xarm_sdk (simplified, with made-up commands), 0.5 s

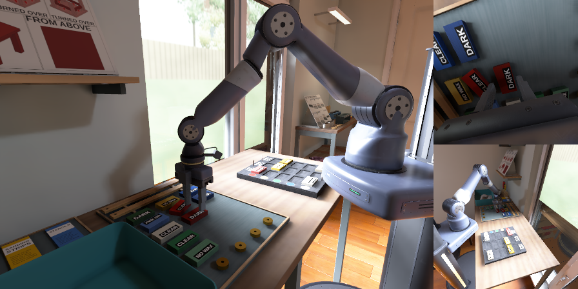R 590 -39 56, -1 0 -100, -69 73 0, 48. Base. Camera 603 597 395, -12 -96 -24, -99 13 -1
arm.set_servo_cartesian([590.2, -39.2, 55.6, 179.9, -0.3, -136.5])
arm.set_gripper_position(371)
base.move(0.0, 0.0, 0.0)

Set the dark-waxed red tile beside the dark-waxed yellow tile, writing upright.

arm.set_servo_cartesian([590.5, -38.6, 50.9, 180.0, -0.1, -136.4])
base.move(0.1, 0.0, 0.0)
